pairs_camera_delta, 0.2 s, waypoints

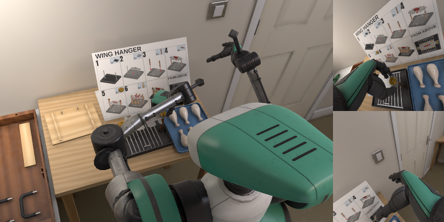R 199 -226 1305, -65 3 76, 61 -56 55, 96, tips 15 -12 123, 21 106 124, 4 106 125, -13 107 122, -28 104 102. L -11 -2 1349, -8 64 76, 71 57 -41, 31, tips 15 -24 124, 24 -70 125, 6 -70 125, -10 -40 66, -22 -39 59. Base. Camera 1166, 8 -65 -76

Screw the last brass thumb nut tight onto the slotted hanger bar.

R: position x=+0 y=+0 z=+0 index index_x=+0 index_y=+0 index_z=+0 ring ring_x=+0 ring_y=+0 ring_z=+0 | L: position x=-3 y=+3 z=+5 grip=+1 thumb thumb_x=+0 thumb_y=+0 thumb_z=+0 index index_x=+0 index_y=+0 index_z=+0 middle middle_x=+0 middle_y=+0 middle_z=+0 ring ring_x=+0 ring_y=+0 ring_z=+0 little little_x=+0 little_y=+1 little_z=+0 | base forward=+0 left=+0 turn_left=+0.0
